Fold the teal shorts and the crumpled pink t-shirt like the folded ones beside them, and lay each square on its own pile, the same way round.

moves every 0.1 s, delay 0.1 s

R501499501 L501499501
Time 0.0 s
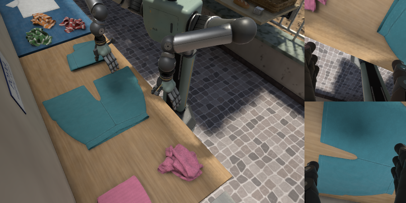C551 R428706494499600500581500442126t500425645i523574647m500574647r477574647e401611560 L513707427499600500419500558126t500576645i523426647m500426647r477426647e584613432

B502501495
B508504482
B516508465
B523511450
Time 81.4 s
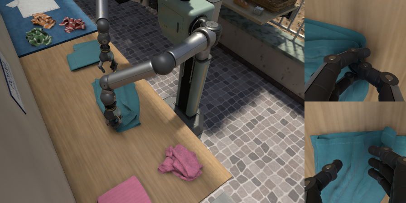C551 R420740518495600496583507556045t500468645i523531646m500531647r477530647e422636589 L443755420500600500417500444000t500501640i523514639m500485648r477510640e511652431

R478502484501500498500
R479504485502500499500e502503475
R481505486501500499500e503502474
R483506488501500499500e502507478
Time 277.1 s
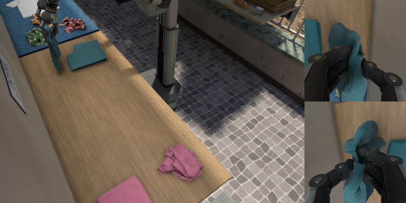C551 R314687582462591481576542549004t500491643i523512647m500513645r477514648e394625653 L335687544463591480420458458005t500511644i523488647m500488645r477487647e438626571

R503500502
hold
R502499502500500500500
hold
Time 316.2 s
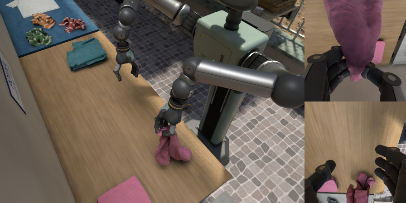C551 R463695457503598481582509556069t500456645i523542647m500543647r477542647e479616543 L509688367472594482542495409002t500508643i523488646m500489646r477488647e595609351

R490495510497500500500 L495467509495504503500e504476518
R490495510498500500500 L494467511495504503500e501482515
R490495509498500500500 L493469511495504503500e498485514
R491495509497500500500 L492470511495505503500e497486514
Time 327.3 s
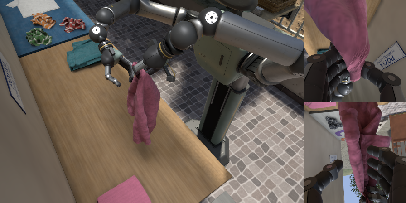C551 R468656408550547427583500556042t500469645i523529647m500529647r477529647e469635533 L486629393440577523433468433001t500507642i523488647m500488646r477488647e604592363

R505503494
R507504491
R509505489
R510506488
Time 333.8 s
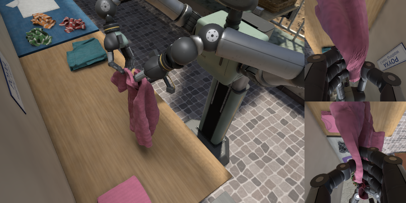C551 R469641408522582447582514555000t500495642i523511647m500511646r477511647e483603516 L487635389441574532429472435001t500507642i523488647m500488646r477488647e606597357

R497486509510503510500 L500504503503502500500
R498487509510503510500 L500505503503503500500
R498487509509503509500 L499505503503503501500
R499488508509502509500 L499504504503502501500
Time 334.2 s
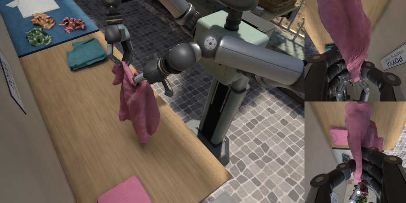C551 R468635412507591459582518554000t500495642i523511647m500511646r477511647e494592510 L486637390443573538427475436001t500507642i523488647m500488646r477488647e605600355

R499489508509502509500e529481479 L499504505503502500500
R499489508508503509500e530482481 L498504505503503500500
R499491509508503508500e527487482 L498503505503503500500
R499493508508502507500 L498503506502502500500
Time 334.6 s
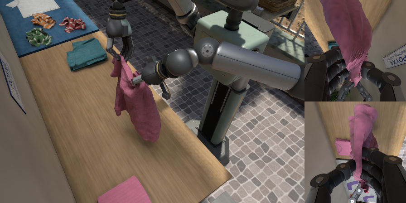C551 R466630415493595471581522554000t500495642i523511647m500511646r477511647e506584503 L485639392444571543425478438001t500507642i523488647m500488646r477488647e604603353

R499494507507502507500 L497503506502502500500
R500495507506502506500 L497503506
R500495506505501506500 L497502506502501500500
R500496506505501505500 L498501506502501501500
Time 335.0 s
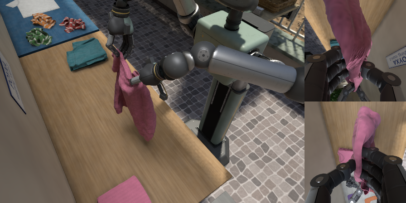C551 R465628417483597481581525554000t500495642i523511647m500511646r477511647e516580496 L484641394445569546423479439001t500507642i523488647m500488646r477488647e602604352

R500497506504501504500 L499501505501501501500
R501497504502501502500
L500500502
R500500502
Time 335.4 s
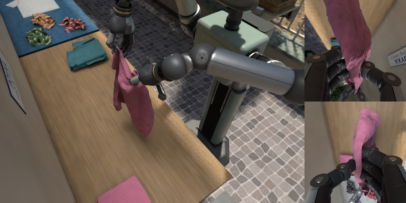C551 R465627418478597486580526554000t500495642i523511647m500511646r477511647e520579493 L483641395445568548423480440001t500507642i523488647m500488646r477488647e601605351

R500500502500500500500 L500499502
hold
hold
L501499502
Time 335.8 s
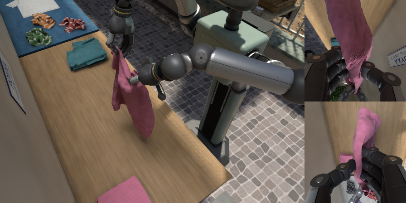C551 R465627418478597486580526554000t500495642i523511647m500511646r477511647e520579493 L483641395445568548423480440001t500507642i523488647m500488646r477488647e601606351

R501500503 L500499503
hold
hold
hold
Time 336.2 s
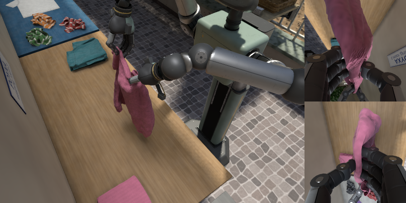C551 R465627419479597486580526554000t500495642i523511647m500511646r477511647e520579493 L482641395445568548423480440001t500507642i523488647m500488646r477488647e600605352

hold
hold
Lt500510503i500498500m500498501r500498500
Lt500515503i500495500m500494501r500494500
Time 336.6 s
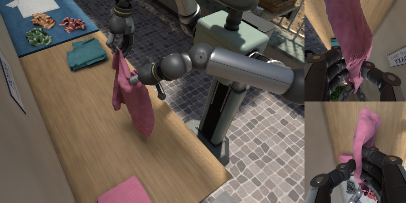C551 R465627419478597486580526554000t500495642i523511647m500511646r477511647e520579493 L482641395445568548423480440001t500507642i523488647m500488646r477488647e600605352

Lt500521503i500491500m500489501r500491500
Lt500518501i500489500m500487500r500489500
Li500488500m500489500r500488500
Lt500509500i500488500m500490500r500488500
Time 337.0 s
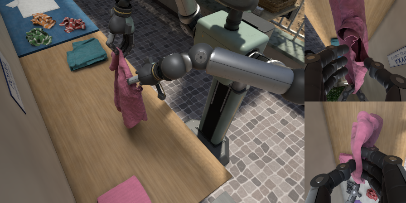C551 R465627419479597486580526554000t500495642i523511647m500511646r477511647e520579493 L482641395445568548423480440032t500526645i523479647m500477647r477479647e600605352

Lt500509500i500488500m500490500r500488500
Lt500510500i500489500m500489500r500489500
hold
hold
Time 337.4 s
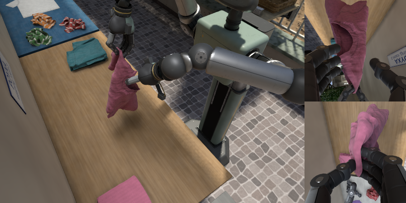C551 R465627419479597486580526554000t500495642i523511647m500511646r477511647e520579493 L482641395445568548423480440053t500536645i523465647m500465647r477465647e600605352

hold
hold
hold
hold
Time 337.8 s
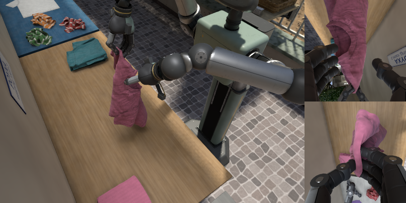C551 R465627419479597486580526554000t500495642i523511647m500511646r477511647e520579493 L482641395445568548423480440059t500539645i523463647m500462647r477463647e600605352

hold
hold
L502498500501500500500
L505495495502501500500
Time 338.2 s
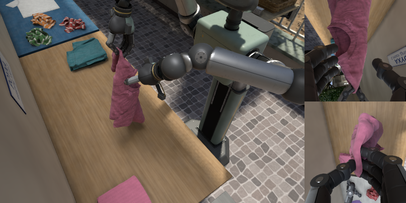C551 R465627419479597486580526554000t500495642i523511647m500511646r477511647e520579493 L483641395445568548423480440059t500539645i523463647m500462647r477463647e600605352

L508491490502501499500
L511490486503502499500
L512491485504502500500e510503496
L512493484504502500500
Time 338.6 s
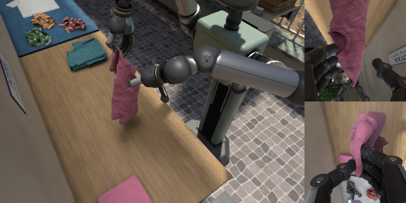C551 R465627419479597486580526554000t500495642i523511647m500511646r477511647e520579493 L486638390446566552421483441059t500539645i523463647m500462647r477463647e603606350

L513495483505502500500
L513500483506502500500
L513506483506502501500
L513514483506502502500
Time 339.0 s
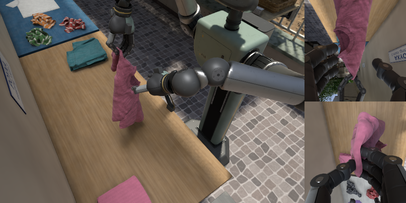C551 R465627419478597486580526554000t500495642i523511647m500511646r477511647e520579493 L491637382448561559420487442059t500539645i523463647m500462647r477463647e608610347

L514522483506502503500
L515529484506502503500
L513533487507502502500
L510535491507502502500
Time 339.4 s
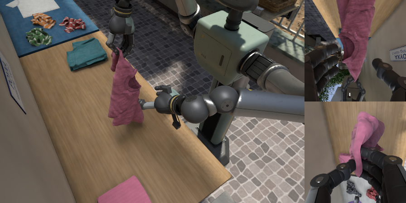C551 R465627419479597486580526554000t500495642i523511647m500511646r477511647e520579493 L498648374447553566418489443059t500539645i523463647m500462647r477463647e615620341

L506534495506502503500
L503532499505501503500e504519494
L501529502504501502500
L501528502503500502500
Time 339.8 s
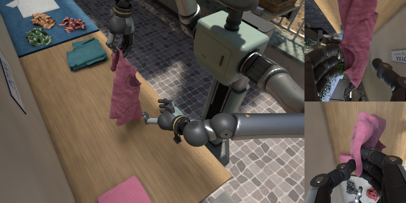C551 R465627419479597486580526554000t500495642i523511647m500511646r477511647e520579493 L500663372447545571418491444059t500539645i523463647m500462647r477463647e619630337

L500527503503500502500
L500526503503500502500
L499524503502500502500
L499522504502500501500
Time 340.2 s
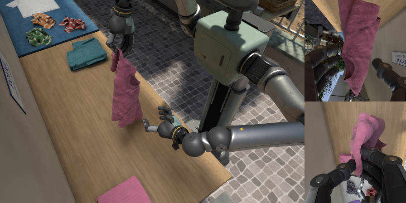C551 R465627419478597486580526554000t500495642i523511647m500511646r477511647e520579493 L499676372445540574418491444059t500539645i523463647m500462647r477463647e619639335

L499519505502500501500
L499517505502500501500
L499513505501500501500
L499507503
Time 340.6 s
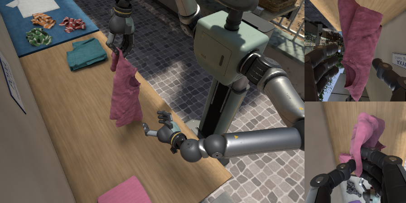C551 R465627419478597486580526554000t500495642i523511647m500511646r477511647e520579493 L499683374445537575418492444059t500539645i523463647m500462647r477463647e619642335

L500501502
hold
hold
hold
